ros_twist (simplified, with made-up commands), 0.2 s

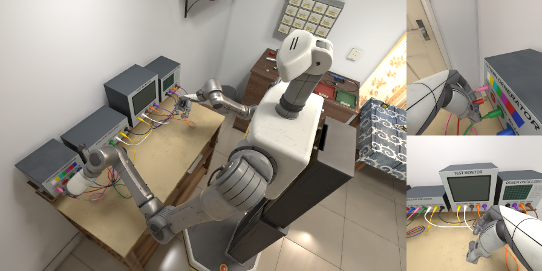R 501 -158 950, 4 58 -81, 96 -26 -13, 6, tips 17 34 122, 18 67 124, 7 47 80, -11 44 71. L 660 386 883, 47 -4 -88, 2 -100 6, 0, tips 18 -41 122, 19 -62 123, 7 -49 68, -11 -47 60. Base. Camera 97 532 1744, 22 -61 -76, -87 -48 13

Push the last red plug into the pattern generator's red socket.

right_twist: {linear: {x: -0.009, y: 0.000, z: 0.000}, angular: {x: 0.00, y: 0.00, z: 0.00}}
right_gripper: {position: 0.006}
right_thumb: {thumb_x: 0.000, thumb_y: 0.000, thumb_z: 0.000}
right_index: {index_x: 0.000, index_y: 0.000, index_z: 0.000}
right_middle: {middle_x: 0.000, middle_y: 0.000, middle_z: 0.000}
right_ring: {ring_x: 0.000, ring_y: 0.000, ring_z: 0.000}
left_twist: {linear: {x: 0.035, y: 0.010, z: -0.010}, angular: {x: 0.00, y: -0.01, z: 0.05}}
left_gripper: {position: 0.000}
left_thumb: {thumb_x: 0.000, thumb_y: -0.005, thumb_z: 0.000}
left_index: {index_x: 0.000, index_y: 0.000, index_z: 0.000}
left_middle: {middle_x: 0.000, middle_y: 0.000, middle_z: 0.000}
left_ring: {ring_x: 0.000, ring_y: 0.000, ring_z: 0.000}
cmd_vel: {linear: {x: 0.000, y: 0.000}, angular: {z: 0.00}}
